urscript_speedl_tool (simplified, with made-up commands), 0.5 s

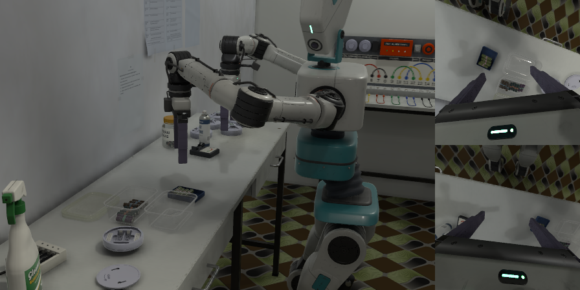R 47 443 1670, 0 100 0, -25 0 -97, 128. L -100 461 1395, 0 100 0, 16 0 -99, 128. Base. Camera 648, 0 30 95, 100 -2 0

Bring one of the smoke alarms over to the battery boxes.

right: speedl(in_tool([-0.031, -0.189, 0.041, -0.02, -0.28, -0.04]), a=5)
right: rq_move(0)
left: speedl(in_tool([0.000, 0.000, 0.000, 0.00, 0.00, 0.00]), a=5)
left: rq_move(0)
set_base([0.000, 0.000, 0.000])
